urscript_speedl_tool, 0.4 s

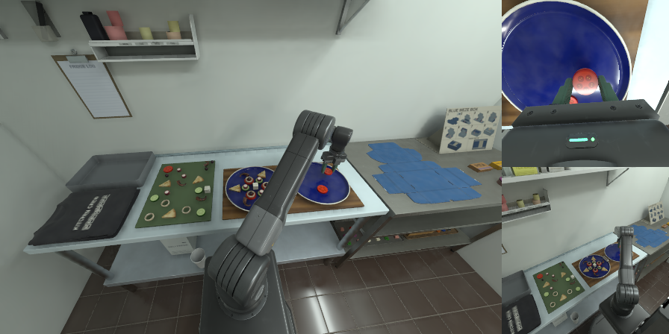R 430 641 681, 0 100 0, 99 0 12, 49. Base. Head -7 42. Camera 718, 0 67 74, 100 0 0

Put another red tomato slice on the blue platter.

speedl(in_tool([-0.005, -0.004, 0.038, 0.00, 0.00, 0.00]), a=5)
rq_move(143)
set_base([0.000, 0.000, 0.000])
set_head([0.00, 0.00])
